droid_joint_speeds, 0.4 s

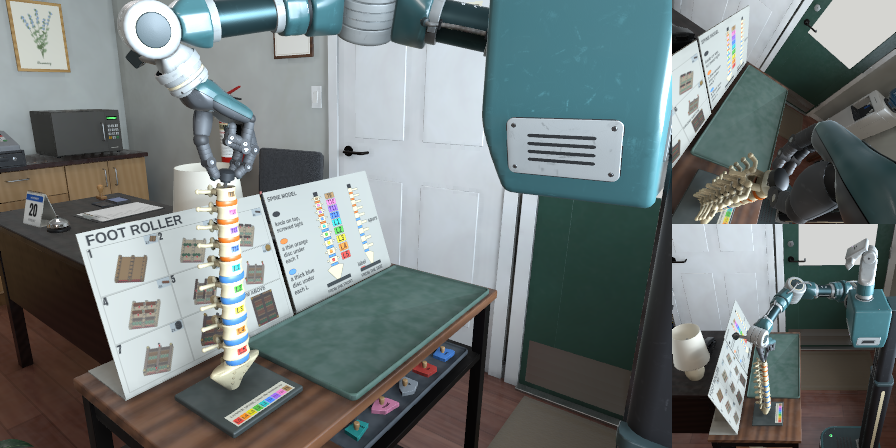R joints 107 -18 -110 54 109 -116 165, 508 139 405, -1 1 -100, -17 -98 0, 19, tips 15 28 124, 24 61 125, 6 63 125, -10 43 56, -22 42 51. Torso joints 824. Base. Camera -90 606 522, 61 -75 -27, -78 -63 -1

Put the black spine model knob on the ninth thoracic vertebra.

[-0.01, -0.04, 0.00, -0.07, -0.01, -0.01, -0.02, 0.96, 0.000, 0.000, 0.000, 0.000, 0.000, 0.000, 0.000, 0.000, 0.000, 0.000, 0.000, 0.000, 0.000, 0.000, 0.000, 0.000, 0.000, 0.000, 0.000]
